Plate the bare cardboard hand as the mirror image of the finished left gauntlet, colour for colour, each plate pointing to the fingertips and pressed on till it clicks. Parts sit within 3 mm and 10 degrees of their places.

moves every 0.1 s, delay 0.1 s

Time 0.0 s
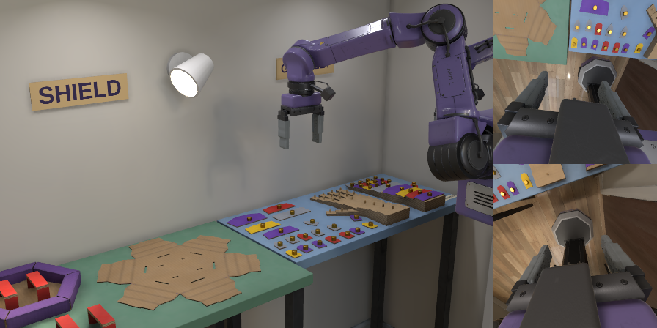C517 R646602647500600500586500551094e726522641 L535594608500600500586500551094e611520577

hold
R500498500 L500498500
R500493500e500493500 L500493500e500493500
R500485500e500485500 L500485500e500485500
R500477500e500477500 L500477500e500477500
R500470499e501472499 L500469500e500472499
R500466499e501470498 L500466500e500470498
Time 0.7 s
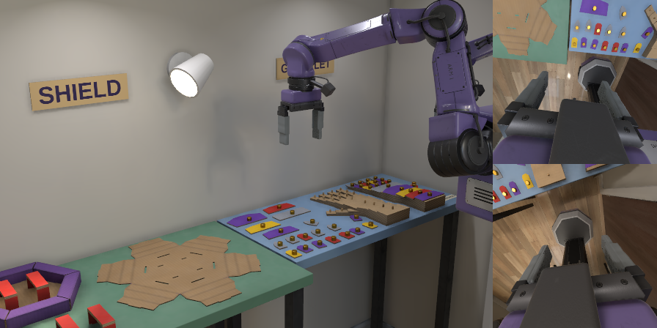C517 R646597647500600500586500551094e727516641 L535589609500600500586500551094e611515577

R500465500e501470498 L500465500e500470498
R500469500e501471499 L500470499e500471499
R500471500e500472500 L500472500e500472500
R500473500e500472500 L500473500e500472500
R500473500e500472500 L500472500e500472500
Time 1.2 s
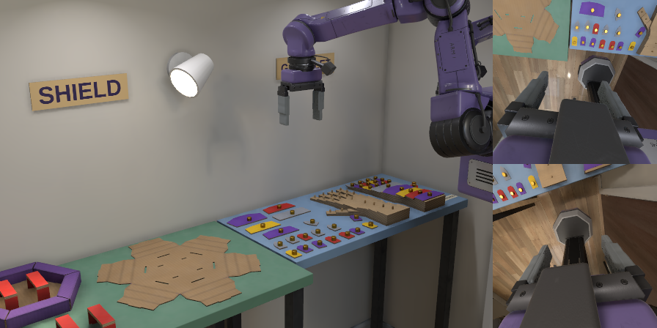C517 R646584647500600500586500551094e727505641 L535577608500600500586500551094e611504577

R500473500e500472501 L500472500e500472500
R501472500e500472500 L500472500e500472500
R500472500e500472501 L500472500e500472501
R500471500e500471500 L500471500e500471500
R500473500e499471501 L500473500e500471501
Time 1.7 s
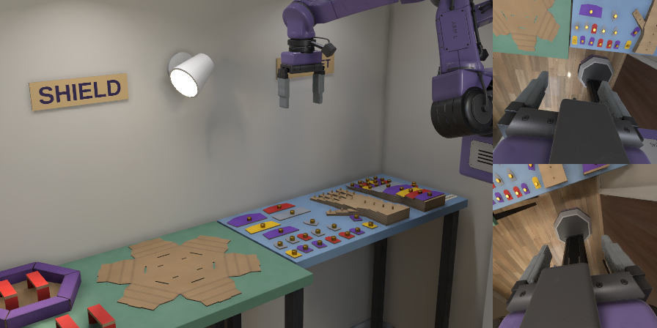C517 R647574647500600500586500551094e727494641 L535566608500600500586500551094e611493577

R500477500e498471502 L500477500e500471502
R500485500e499479502 L501485500e500479502
hold
hold
L500499500
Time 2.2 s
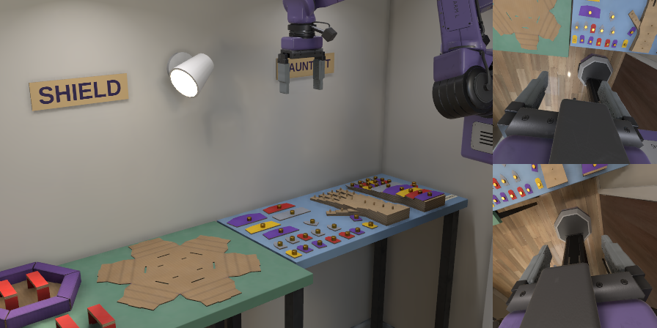C517 R646567647500600500586500551094e726486641 L535559608500600500586500551094e611485577

hold
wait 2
B500500504
B500500510
B500500519
B500500526
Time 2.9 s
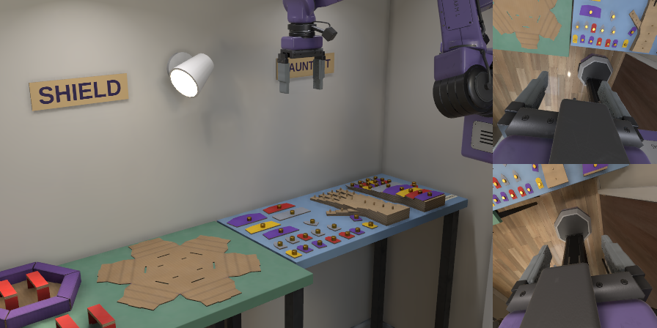C517 R645566646500600500585500553094e724486642 L534559606500600500585500552094e610485576

L499500498 B500500533
B500500539
B500500546
B500500552
B500500558
